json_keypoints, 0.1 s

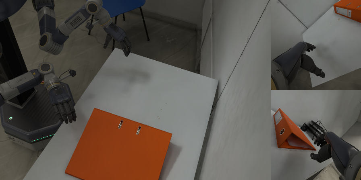R 548 -314 76, 51 -43 -74, 62 -41 67, 37, tips 15 21 124, 21 73 125, 4 73 125, -12 74 122, -28 76 109. L 574 80 148, 0 0 -100, -100 0 0, 96, tips 15 12 123, 21 -106 124, 4 -106 125, -13 -107 122, -28 -104 102. Camera 964 -787 987, -19 61 -77, 93 37 6
{"right": {"points": [486.2, -261.6, 165.2, 530.4, -302.1, 57.4, 565.5, -325.3, 95.5], "thumb": [15.1, 21.2, 123.9], "index": [21.0, 72.6, 125.1], "middle": [4.0, 73.4, 125.1], "ring": [-12.4, 74.2, 121.7], "little": [-27.5, 76.3, 109.3]}, "left": {"points": [574.4, 79.3, 267.6, 516.2, 79.5, 147.7, 632.2, 79.5, 147.5], "thumb": [15.1, 12.0, 123.1], "index": [21.1, -105.7, 124.2], "middle": [4.0, -106.2, 125.3], "ring": [-12.5, -106.9, 121.5], "little": [-28.1, -104.4, 102.2]}}

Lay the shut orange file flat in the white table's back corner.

{"right": {"points": [494.5, -252.0, 146.6, 544.0, -299.3, 43.9, 575.0, -323.4, 86.1], "thumb": [15.2, 20.3, 123.9], "index": [21.0, 73.1, 125.1], "middle": [4.0, 73.7, 125.2], "ring": [-12.5, 74.8, 121.7], "little": [-27.5, 76.9, 109.5]}, "left": {"points": [574.1, 79.4, 268.0, 516.0, 79.5, 148.1, 632.0, 79.5, 148.0]}}
